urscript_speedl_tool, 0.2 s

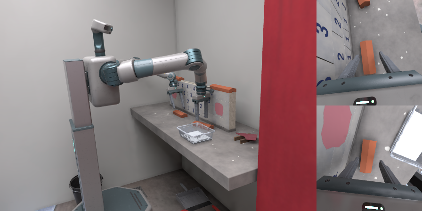R 268 519 1613, 0 100 0, -80 0 -60, 74. L 134 516 1932, 16 91 -38, -92 0 -39, 74. Base. Camera 592, -2 25 97, 100 6 0

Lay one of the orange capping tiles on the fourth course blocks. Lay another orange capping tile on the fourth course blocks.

speedl(in_tool([0.003, -0.020, 0.049, 0.00, 0.02, -0.02]), a=5) # right
rq_move(107) # right
speedl(in_tool([-0.021, -0.018, 0.043, -0.01, -0.02, 0.00]), a=5) # left
rq_move(107) # left
set_base([0.000, 0.000, 0.00])
